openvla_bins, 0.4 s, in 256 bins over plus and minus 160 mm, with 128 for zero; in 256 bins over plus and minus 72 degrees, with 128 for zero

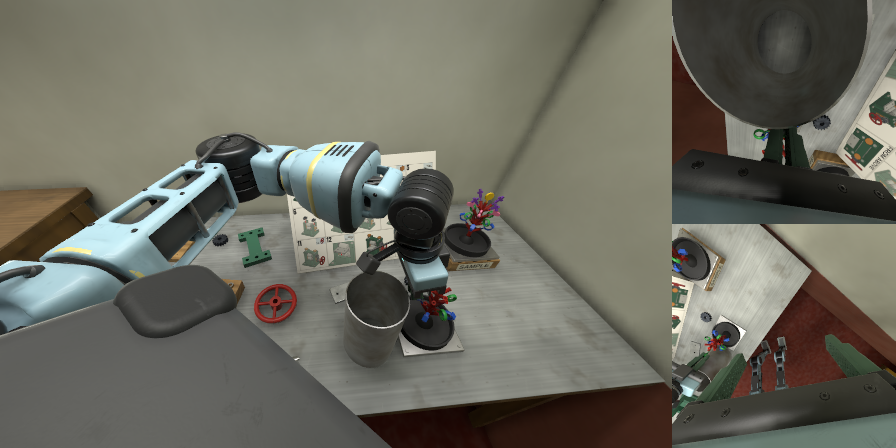R 462 30 175, 0 75 66, 81 39 -44, 110. L 151 126 427, 20 73 65, -8 -65 76, 5. Base. Head 36 41. Camera 522, 0 -75 -66

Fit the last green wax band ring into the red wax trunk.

128 128 128 128 128 128 255 130 134 133 128 128 128 0 128 128 128 128 128
